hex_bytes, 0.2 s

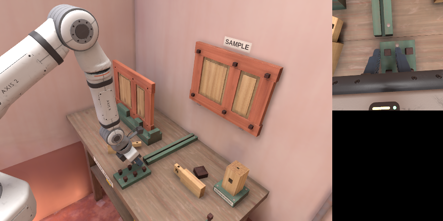R -89 675 674, 36 88 30, 63 0 -77, 30. Base. Camera 1503, 3 52 85, 100 -5 0

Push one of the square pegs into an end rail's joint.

7EF804822800800800BA7800800800
